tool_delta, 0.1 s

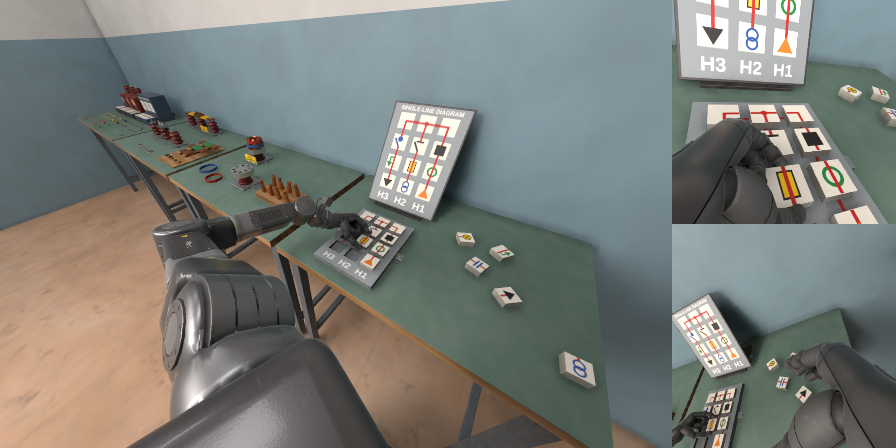R 412 174 105, -65 45 61, 74 20 64, 96, tips 15 -12 123, 21 106 124, 4 106 125, -13 107 122, -28 104 102. L 75 514 524, 61 65 -46, -61 0 -79, 26, tips 14 -18 124, 14 -73 125, 6 -45 63, -10 -43 56, -22 -42 51. Base. Head 57 39. Camera 546, -2 64 76, 100 3 0

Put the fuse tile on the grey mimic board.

R500500500500500500500 L503500497500500500501t500501500i500500500m500501500r500501501l500500500 B500500500 E499500
